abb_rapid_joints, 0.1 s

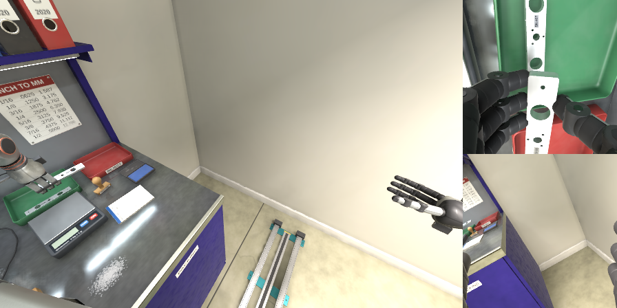R joints 9 31 26 82 -71 86 -144, 544 -421 196, 54 84 -7, 77 -52 -37, 126, tips 0 -75 145, 23 74 147, 0 74 147, -23 74 147. L joints -13 69 34 71 -122 83 33, 420 805 102, 22 23 -95, 41 86 31, 19, tips 0 20 144, 23 -17 146, 0 -17 147, -23 -17 146. Torso joints 785. Base. Camera 133 16 623, 74 15 -65, 19 -98 0
T_ROB_R: MoveAbsJ [9.0,31.1,26.4,81.5,-71.5,86.4,-144.4], vmax, fine, tool0;
T_ROB_R: g_MoveTo 126.1;
T_ROB_R: Set_thumb [0.0,-75.3,145.1];
T_ROB_R: Set_index [23.0,73.6,146.7];
T_ROB_R: Set_middle [0.0,73.6,146.7];
T_ROB_R: Set_ring [-23.0,73.6,146.7];
T_ROB_L: MoveAbsJ [-12.9,68.5,34.4,70.8,-122.1,83.1,32.9], vmax, fine, tool0;
T_ROB_L: g_MoveTo 19.0;
T_ROB_L: Set_thumb [0.0,20.0,144.4];
T_ROB_L: Set_index [23.0,-16.8,146.2];
T_ROB_L: Set_middle [0.0,-16.7,146.8];
T_ROB_L: Set_ring [-23.0,-16.8,146.5];
Set_torso [784.6];
Set_base [0.0,0.0,0.0];

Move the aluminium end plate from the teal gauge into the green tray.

T_ROB_R: MoveAbsJ [9.0,31.1,26.4,81.5,-71.5,86.4,-144.5], vmax, fine, tool0;
T_ROB_L: MoveAbsJ [-7.5,70.6,31.0,60.0,-122.7,81.8,26.7], vmax, fine, tool0;
T_ROB_L: g_MoveTo 4.2;
T_ROB_L: Set_thumb [0.0,-8.2,130.7];
T_ROB_L: Set_index [23.0,-1.1,139.5];
T_ROB_L: Set_middle [0.0,1.0,139.7];
T_ROB_L: Set_ring [-23.0,0.5,139.1];
Set_base [-0.1,0.0,0.0];
